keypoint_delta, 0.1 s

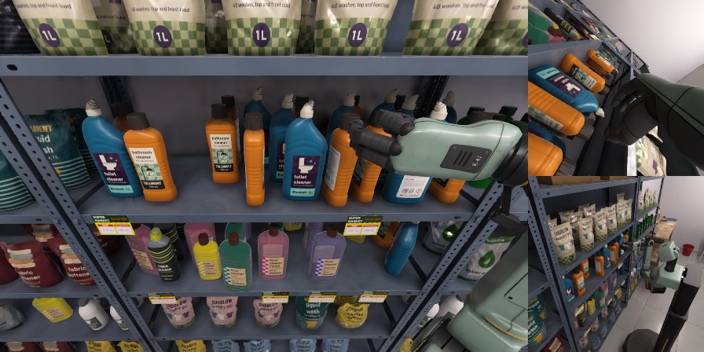R 202 129 367, -23 -4 97, -97 0 -23, 49, tips 19 22 149, 31 90 150, 8 90 150, -13 48 80. Base. Head 0 31. Camera 1513, 0 52 85, 100 0 0

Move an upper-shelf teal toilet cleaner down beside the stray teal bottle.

R544499501520500500509500507t500500500i500500500m500500500r500500500
